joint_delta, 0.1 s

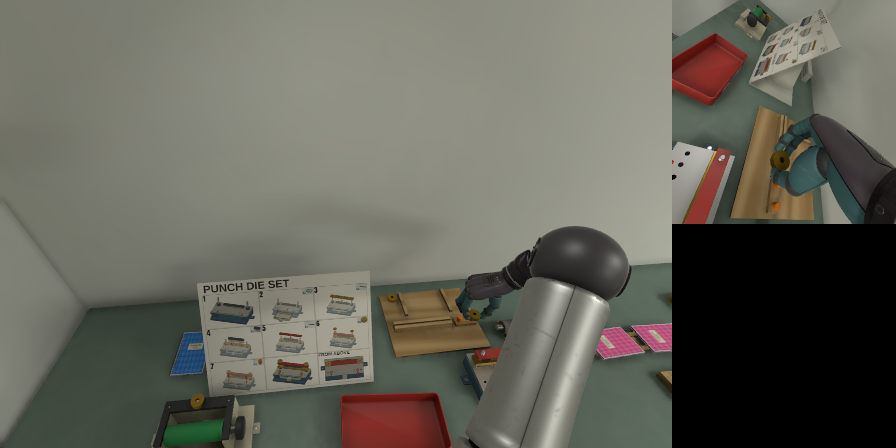R joints 40 55 -3 70 -144 -76 47, 509 -267 151, 1 0 -100, 26 97 0, 21, tips 15 26 124, 24 63 125, 7 63 125, -10 43 56, -22 42 50. Torso joints 767. Base. Camera 29 143 847, 79 -8 -61, -10 -100 0

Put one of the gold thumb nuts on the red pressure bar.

R479495446524446422331485t502519495i498489496m500491496r500500500l501499501 T499 B500500500
